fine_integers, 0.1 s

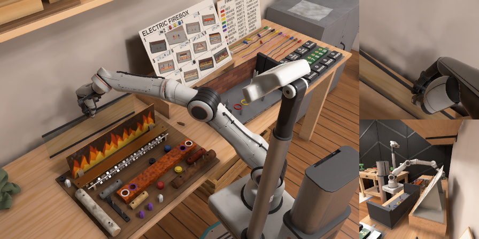R 764 433 144, 4 1 -100, 98 20 4, 0, tips 22 55 176, 34 74 177, 10 73 177, -14 61 79, -31 60 72. Base. Camera -446 730 1199, 61 -40 -68, -54 -84 0
76421,43348,14372,19769,24096,532,0,2197,5457,17612,3409,7394,17710,1006,7298,17736,-1434,6106,7948,-3121,5955,7243,0,0,0

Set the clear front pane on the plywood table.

76476,43345,14016,19760,24094,404,0,2071,8845,16143,3041,6043,17117,727,5659,16736,-1480,6127,7887,-3053,5944,7250,1,4,-1
